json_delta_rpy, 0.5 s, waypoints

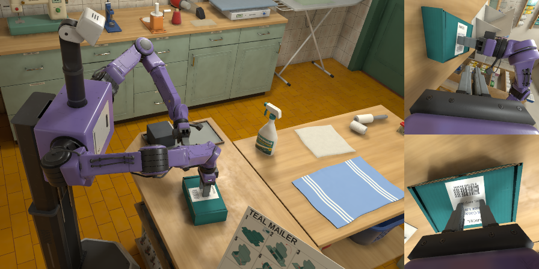R 534 33 927, 0 0 -100, -33 94 0, 36. L 443 152 1022, 31 -89 -34, 11 -32 94, 10. Base. Camera 495 -1104 2111, 0 79 -62, 99 7 9

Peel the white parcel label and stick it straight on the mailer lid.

{"right": {"position": {"x": -35.5, "y": -13.2, "z": 0.9}, "rotation": {"roll": 0.1, "pitch": 0.1, "yaw": -0.1}}, "left": {"position": {"x": 0.4, "y": 0.0, "z": -0.4}, "rotation": {"roll": 0.1, "pitch": 0.1, "yaw": -0.1}}}
